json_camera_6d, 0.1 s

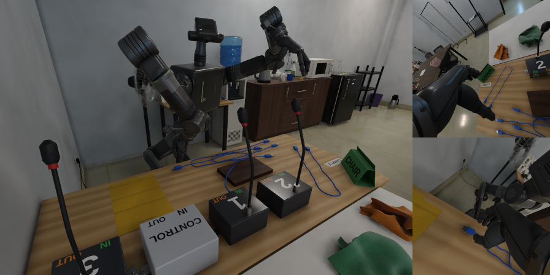R -121 86 913, -8 93 37, -48 -36 80, 30, tips 15 24 124, 21 69 125, 4 69 126, -13 69 121, -27 71 109. L 334 -265 835, 0 91 41, -81 -23 53, 96, tips 15 12 123, 21 -106 124, 4 -106 125, -13 -107 122, -28 -104 102. Base. Camera 1269, 0 -91 -40
{"right": {"position": [-0.121, 0.086, 0.913], "rotation": [-0.871, 0.113, -0.477, -0.484, -0.359, 0.798], "gripper": 0.030, "thumb": [0.015, 0.024, 0.124], "index": [0.021, 0.069, 0.125], "middle": [0.004, 0.069, 0.126], "ring": [-0.013, 0.069, 0.121], "little": [-0.027, 0.071, 0.109]}, "left": {"position": [0.334, -0.265, 0.835], "rotation": [-0.581, 0.331, -0.743, -0.814, -0.234, 0.532], "gripper": 0.096, "thumb": [0.015, 0.012, 0.123], "index": [0.021, -0.106, 0.124], "middle": [0.004, -0.106, 0.125], "ring": [-0.013, -0.107, 0.122], "little": [-0.028, -0.104, 0.102]}, "base": [0.000, 0.000, 0.000]}

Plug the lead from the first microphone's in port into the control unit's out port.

{"right": {"position": [-0.121, 0.103, 0.920], "rotation": [-0.871, 0.113, -0.477, -0.484, -0.357, 0.799], "gripper": 0.030, "thumb": [0.015, 0.024, 0.124], "index": [0.021, 0.069, 0.125], "middle": [0.004, 0.069, 0.126], "ring": [-0.013, 0.069, 0.121], "little": [-0.028, 0.071, 0.110]}, "left": {"position": [0.335, -0.264, 0.835], "rotation": [-0.581, 0.331, -0.743, -0.814, -0.233, 0.533], "gripper": 0.096, "thumb": [0.015, 0.012, 0.123], "index": [0.021, -0.106, 0.124], "middle": [0.004, -0.106, 0.125], "ring": [-0.013, -0.107, 0.122], "little": [-0.028, -0.104, 0.102]}, "base": [0.000, 0.000, 0.000]}
